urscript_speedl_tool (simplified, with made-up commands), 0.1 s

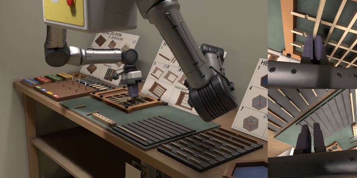R 205 423 1333, -26 96 10, -94 -23 -24, 9. L -3 520 1766, 13 96 -23, -58 27 77, 4. Base. Camera 581, 0 27 96, 100 1 0

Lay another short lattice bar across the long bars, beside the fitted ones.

right: speedl(in_tool([0.094, -0.028, -0.010, 0.51, 0.40, -0.37]), a=5)
right: rq_move(229)
left: speedl(in_tool([0.000, 0.000, 0.000, 0.00, 0.00, 0.00]), a=5)
left: rq_move(255)
set_base([0.000, 0.000, 0.00])
